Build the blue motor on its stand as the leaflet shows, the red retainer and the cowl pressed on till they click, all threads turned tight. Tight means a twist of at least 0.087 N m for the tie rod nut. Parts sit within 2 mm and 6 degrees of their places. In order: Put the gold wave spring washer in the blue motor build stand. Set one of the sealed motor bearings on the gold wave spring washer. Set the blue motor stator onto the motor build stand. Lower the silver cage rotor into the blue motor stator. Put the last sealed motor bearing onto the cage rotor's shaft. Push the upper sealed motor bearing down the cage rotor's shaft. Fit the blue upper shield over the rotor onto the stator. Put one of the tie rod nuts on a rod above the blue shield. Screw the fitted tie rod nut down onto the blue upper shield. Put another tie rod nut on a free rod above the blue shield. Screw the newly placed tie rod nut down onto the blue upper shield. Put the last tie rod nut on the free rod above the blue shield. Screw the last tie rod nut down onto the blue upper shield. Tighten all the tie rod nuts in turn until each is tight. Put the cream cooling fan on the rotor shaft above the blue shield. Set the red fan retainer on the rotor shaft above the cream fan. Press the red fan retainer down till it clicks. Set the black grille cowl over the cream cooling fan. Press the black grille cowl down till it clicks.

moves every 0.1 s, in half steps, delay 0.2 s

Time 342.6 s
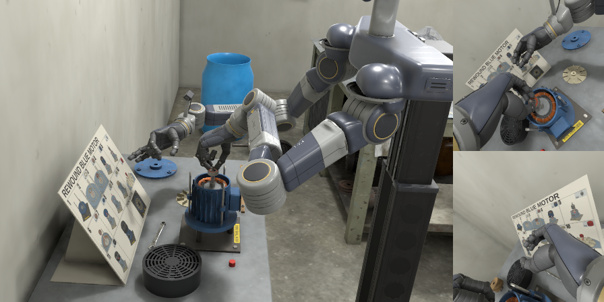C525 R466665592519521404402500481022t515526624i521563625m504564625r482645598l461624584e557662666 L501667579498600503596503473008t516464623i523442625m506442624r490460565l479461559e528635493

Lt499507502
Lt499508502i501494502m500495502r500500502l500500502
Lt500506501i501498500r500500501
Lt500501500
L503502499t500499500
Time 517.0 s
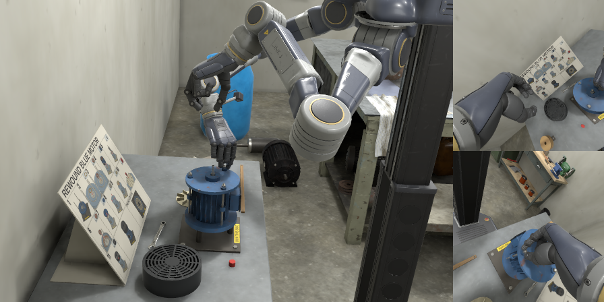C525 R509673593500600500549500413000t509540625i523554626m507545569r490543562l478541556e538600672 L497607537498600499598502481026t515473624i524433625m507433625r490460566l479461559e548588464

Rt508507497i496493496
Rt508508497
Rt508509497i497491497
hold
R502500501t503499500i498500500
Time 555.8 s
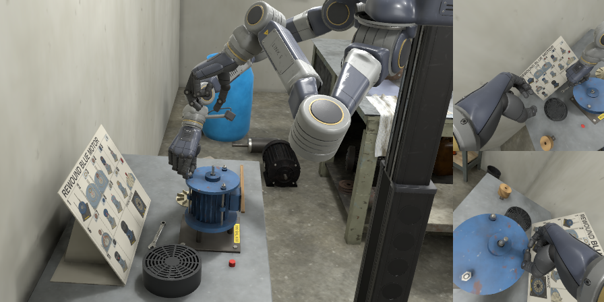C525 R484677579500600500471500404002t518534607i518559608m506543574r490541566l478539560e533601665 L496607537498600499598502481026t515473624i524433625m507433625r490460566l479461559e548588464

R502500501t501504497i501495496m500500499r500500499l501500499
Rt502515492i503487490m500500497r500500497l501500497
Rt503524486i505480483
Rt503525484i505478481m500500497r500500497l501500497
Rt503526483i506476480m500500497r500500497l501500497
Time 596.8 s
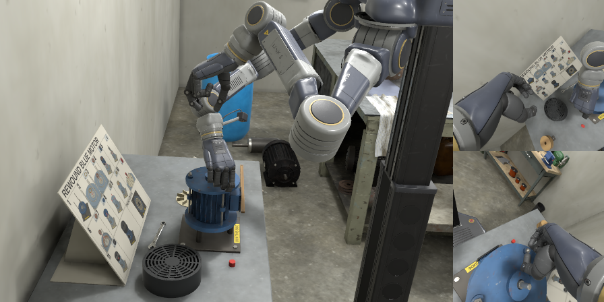C525 R508677565499600501540501408007t517531606i518563608m506543574r490541566l478539560e534612652 L496607537498600499598502481026t515473624i524433625m507433625r490460566l479461559e548588464

Rt501502499
Rt501502497i501495497
Rt502513491i503486490m500500498r500500498l501500498
Rt503522485i505479483m501500497r500500497
Rt504525483i506477481l501500497
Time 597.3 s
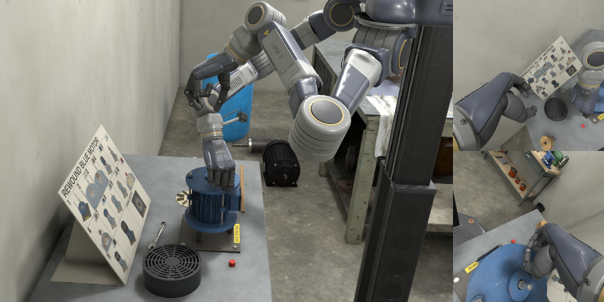C525 R508677565499600500540501408002t518533607i518558609m506543574r490541566l478539560e534612652 L496607537498600499598502481026t515473624i524433625m507433625r490460566l479461559e548588464

Rt504527482i506475480m500500497r500500497l501500497
Rm500500497r500500497
Rm500500497l500500498
Rm500500497r500500497l500500498
hold
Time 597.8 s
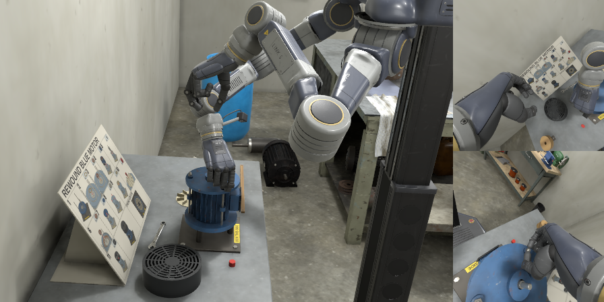C525 R508677565499600500540501408002t518534607i518559609m506543569r490540561l479539555e534612652 L496607537498600499598502481026t515473624i524433625m507433625r490460566l479461559e548588464

Ri506474479m500500497r500501497l500501498
hold
hold
Rm500501498r499501498l500501499
hold
hold
Rm500501499r500501499l500501499
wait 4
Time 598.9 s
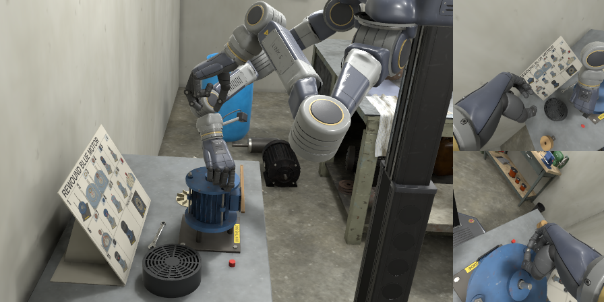C525 R508677565499600500540501408003t518534607i518559609m506545563r490543556l478542551e534612652 L496607537498600499598502481026t515473624i524433625m507433625r490460566l479461559e548588464

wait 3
R503500502500516500500
R502500504500530500500
R501500503500536500500
R501500503500538500500
R501500503500538500500e516508519
R501500503500536500500
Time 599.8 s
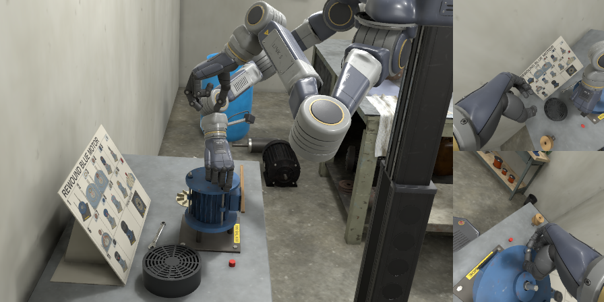C525 R508677565500600501519501402003t515534607i519559609m506545563r490543556l478542551e537614655 L497607537498600499598502481026t515473624i524433625m507433625r490460566l479461559e548588464

R501500503500536500500
R502500504500536500500
R503500502500536500500
R505500503500536500500
R506500501500536500500e527520502
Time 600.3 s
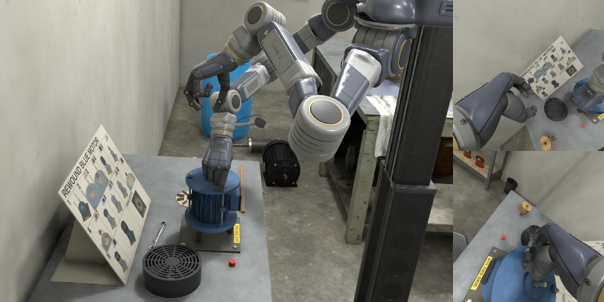C525 R508677565500600501485501401002t515534607i518558609m506545563r490543556l478542551e543617660 L496607537498600499598502481026t515473624i524433625m507433625r490460566l479461559e548588464

R506500501500536500500
R506500501500536500500
R506500501500536500500
R507500500500536500500
R507500500500536500500
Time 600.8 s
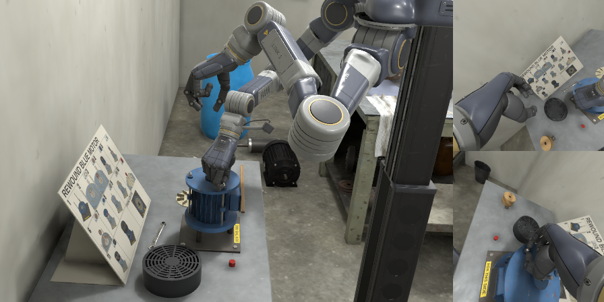C525 R507677566500600500455500411002t514534607i518558609m506545563r490543556l478542551e551623660 L496607537498600499598502481026t515473624i524433625m507433625r490460566l479461559e548588464

R509500501501536498500t509526480i506476480
R509500501501536498500e533524473
R508500498500536500500e531522472
R512500496498536499500
R513500494498534499500
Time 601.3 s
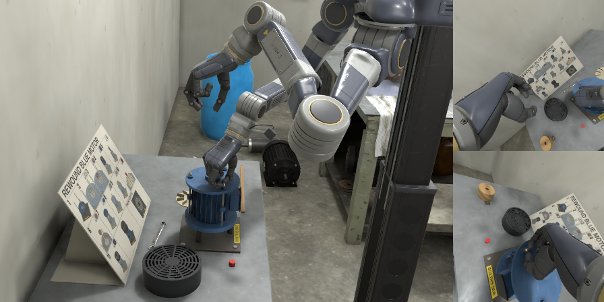C525 R507677567500600501425501434001t515535607i519556608m506545563r490543556l478542551e562631654 L496607537498600499598502481026t515473624i524433625m507433625r490460566l479461559e548588464

R513500494500534500500
R512500491500534500500i506478482
R512500491501534498500
R511500493501536498500
R511500493500536500500
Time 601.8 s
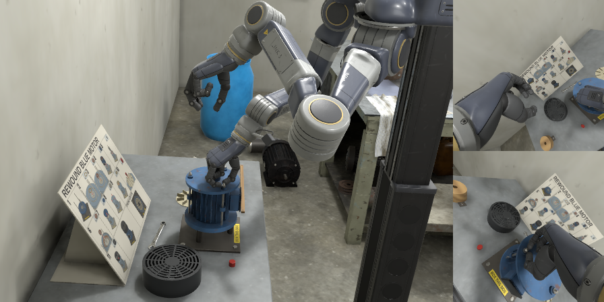C525 R507677567500600500408500460000t513536607i519555608m506545563r490543556l478542551e570636646 L496607537498600499598502481026t515473624i524433625m507433625r490460566l479461559e548588464

R515500490500534500500t506521485i505478484
R515500490498534499500
R513500489498534499500
R513502489501534498500t508522483i506477481
R513504489501534498500t508523482i506477480
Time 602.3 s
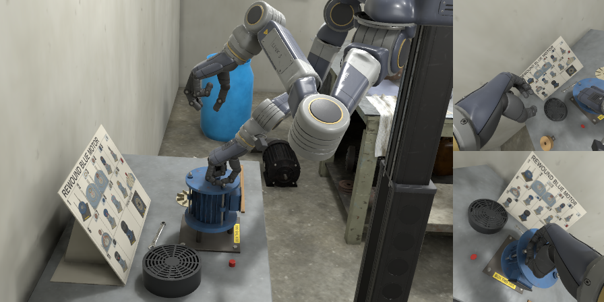C525 R507677567500600500400500497000t514543605i519551607m507545563r490543556l478542551e568637640 L496607538498600499598502481026t515473624i524433625m507433625r490460566l479461559e548588464

R512504491501534498500
R512504488501534498500i506476480e463488473
R511504490501534498500
R509504489499534497500i506476479
R509504489501534498500
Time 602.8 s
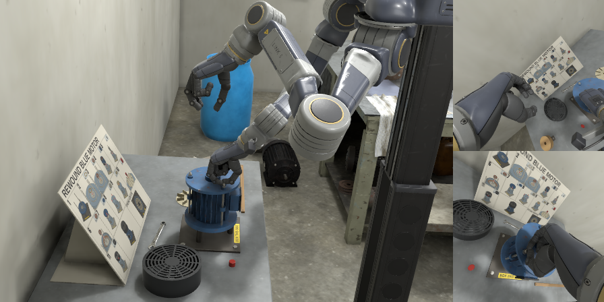C525 R508677568500600500404500528000t513544605i519551607m507545563r490543556l478542551e561635633 L497607538498600499598502481026t515473624i524433625m507433625r490460566l479461559e548588464

R507504488501534498500
R507504488501534498500
R507504488501536498500
R505504487501532498500
R505504487500518500500
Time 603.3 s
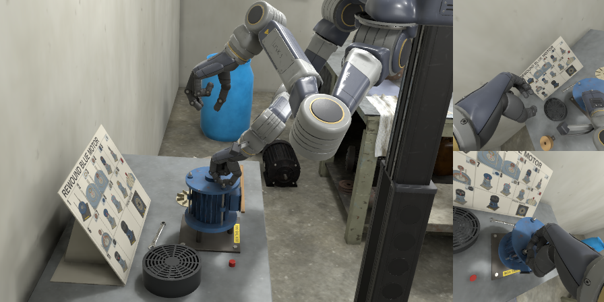C525 R509677568500600500421500561000t513544605i519551607m507545563r490543556l478542551e556633625 L497607538498600499598502481026t515473624i524433625m507433625r490460566l479461559e548588465

R503504488498506499500
R503504488
hold
R501500498500500500500
hold
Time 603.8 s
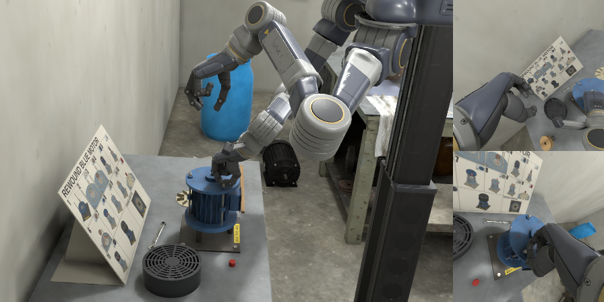C525 R509677568500600499430500571000t513544605i519551607m507545563r490543556l478542551e554632622 L497607538498600499598502481026t515473624i524433625m507433625r490460566l479461559e548588465

hold
Rt505507496i501492495m500499502r500500502l501499502
R502500501500500500500t509523480i506476478
Rm500500502
Rt505505497i500495496l500501500
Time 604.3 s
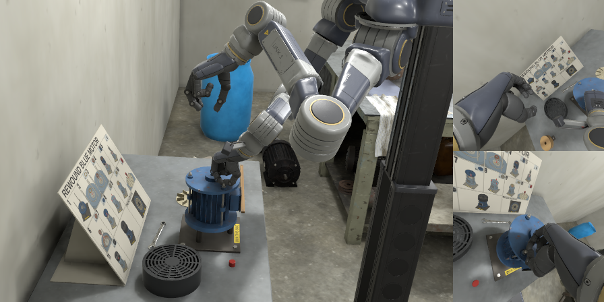C525 R509677568499600499430500572000t514543606i521550608m507544564r490543557l478541552e555632622 L497607537498600499598502481026t515473624i524433625m507433625r490460566l479461559e548588464

Rt509523480i506478478m500500501l500500501
Rt508522481i505479479l500500499
R503498502500500500500i505479479m500500499r500500499l500500499
Rt508521481
Rt504496501i500505501
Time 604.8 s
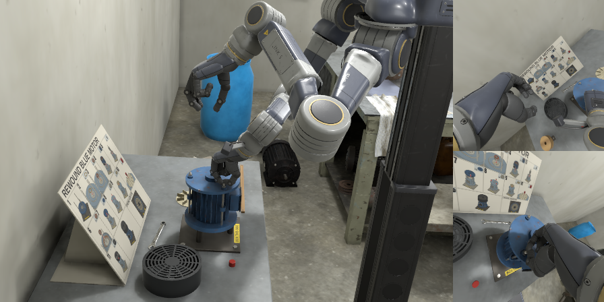C525 R509677568499600499430500572000t512544605i520549607m506544565r490543558l478541553e555632622 L496607537498600499598502481026t515473624i524433625m507433625r490460566l479461559e548588464

Rt504495501i501505501m500499504r500499503l501499503
Rt508520480i507481479m500500502r500499502l501500501
Rt506517485i505483484m500500503l500500502
Rt503501496i502498496m500500504r500499503l500500503
Rt502487501i500514501m500499506r500497504
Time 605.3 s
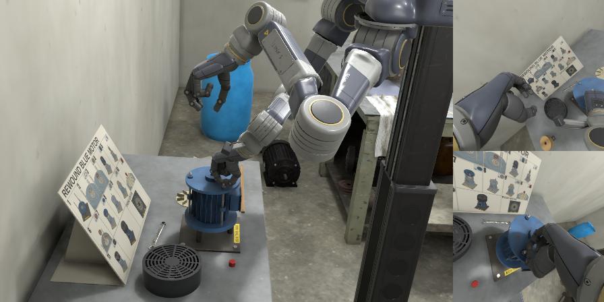C525 R509677568499600500430500572000t514542604i520551607m507544567r490542559l479541554e555632622 L496607537498600499598502481026t515473624i524433625m507433625r490460566l479461559e548588464

Rt502484503i500518503m500500506l501498505
Rt502484504i498516504r500499503
Ri498506502
Rt502498501i499500500l500500501
Rt501502499i499498499r500501501
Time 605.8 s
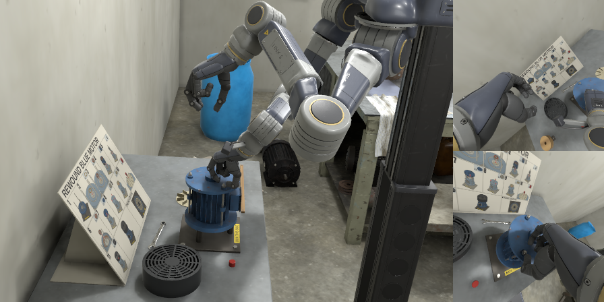C525 R509677568499600500430500572013t516527606i520567608m507544574r490539564l479539559e555632622 L497607537498600499598502481026t515473624i524433625m507433625r490460566l479461559e548588464

Rt500503499i499497499
Rt500502500i499497499r500501501
R502500501500498500500t500502501i499497500
R503502495499470497500i499497500
R503504488499440497500
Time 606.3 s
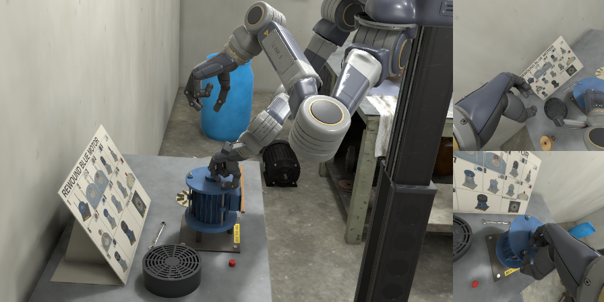C525 R509677568499600500430499572011t517528606i518564607m507544574r490540565l479539559e555632622 L496607537498600499598502481026t515473624i524433625m507433625r490460566l479461559e548588465

R502502492501430498500i499500500
R501500498500428500500i499502500e537516555
R502500501498426499500i500502500
R502498501500426500500
R500498500499426502500e554510539
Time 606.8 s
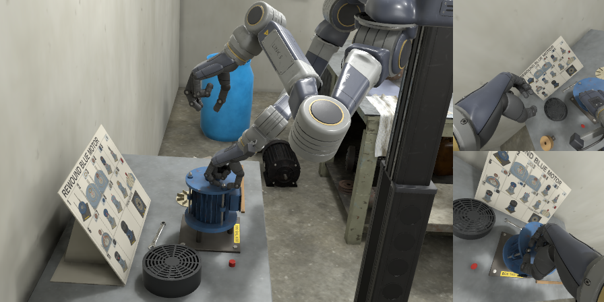C525 R509677566501600500403501523009t517530607i518563608m507544574r490540566l479539559e561635632 L496607537498600500598502481026t515473624i524433625m507433625r490460566l479461559e548588465

R500498500499428502500
R500498500499428502500
R500498500500426500500t500501500e497492540
R499498502500426500500
R500500504500426500500
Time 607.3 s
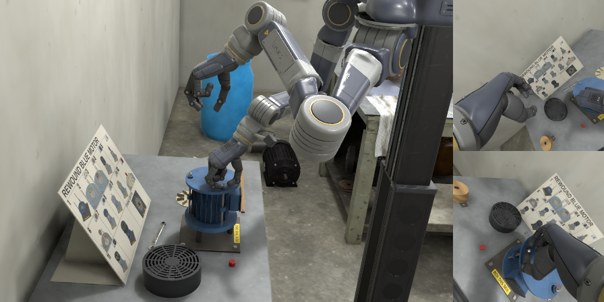C525 R509677565501600500411501455009t517530607i518564608m507544574r490540566l479539559e574638642 L497607537498600500598502481026t515473624i524433625m507433625r490460566l479461559e548588464

R501500503500426500500e423456559
R502500501500428500500
R502500501500428500500
R502500501499426497500
R502498501499426497500
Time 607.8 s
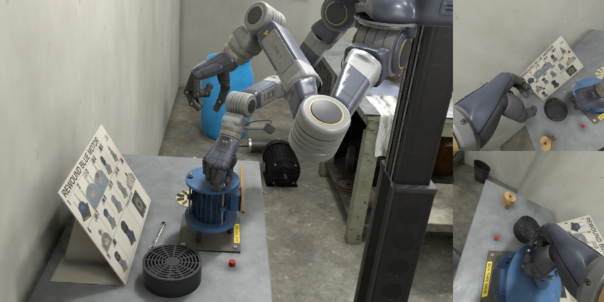C525 R508677565500600501454501411009t517530607i518564608m507544574r490540566l479539559e558629656 L496607537498600499598502481026t515473624i524433625m507433625r490460566l479461559e548588464

R501498498500426500500
R502498497500426500500
R504496498498426499500
R504498500498426499500
R503498499499428502500
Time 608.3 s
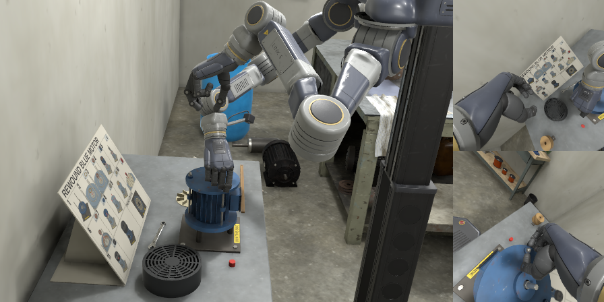C525 R508677565500600501529501404008t517531606i518564608m507544574r490540566l479539559e539617654 L496607537498600499598502481026t515473624i524433625m507433625r490460566l479461559e548588464

R503498499499452502500t500499500e466476459
R502498501498482499500
hold
R502500504500500500500
hold
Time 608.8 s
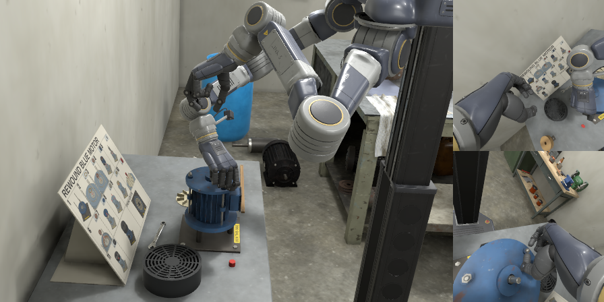C525 R508677564500600500566500425009t517530606i518564608m507544574r490540566l479539559e530611644 L496607537498600499598502481026t515473624i524433625m507433625r490460566l479461559e548588464

R503498502
hold
Rt500502500i500498500
Rt500505500i500495500
hold
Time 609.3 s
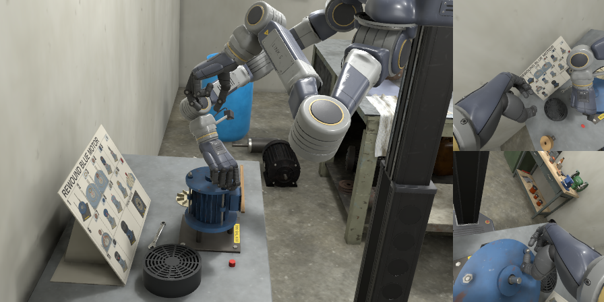C525 R509677565500600500566500425009t517530606i518564608m507544574r490540566l479539559e530611644 L496607537498600499598502481026t515473624i524433625m507433625r490460566l479461559e548588464

Ri501495500
Ri501495500
Rt500501500i501495500
Rt500497500i500495500
Rt500501498i500497498
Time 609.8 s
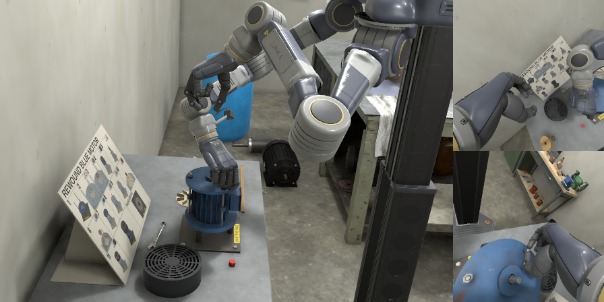C525 R509677565500600500566500425001t517535606i519557608m507544574r490540566l479539559e530611644 L496607537498600499598502481026t515473624i524433625m507433625r490460566l479461559e548588464

Rt500503498m500500499r500500499l500500499
Rt501504498i501496497m500500498r500500498
R501500503t501504499l500500498
Rt501504498i501494497m500499498r500501498
Rt500505498l500500498
Rt500506498i501493497m500500498
hold
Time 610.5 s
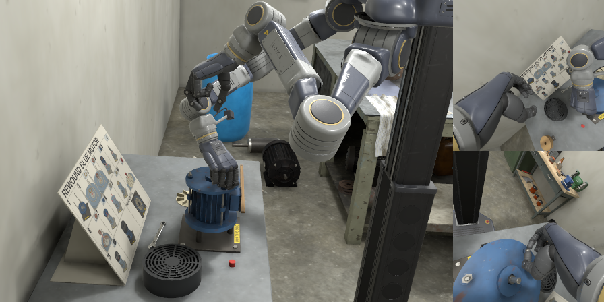C525 R509677564500600500566500425000t518535606i519556608m507544572r490540564l479539558e530611644 L496607537498600499598502481026t515473624i524433625m507433625r490460566l479461559e548588464

Rt501507497i502492496r499500499
hold
Rt501508496i502491495m500500499r500500499l501501499
hold
Rt501510495i501489494r500500499
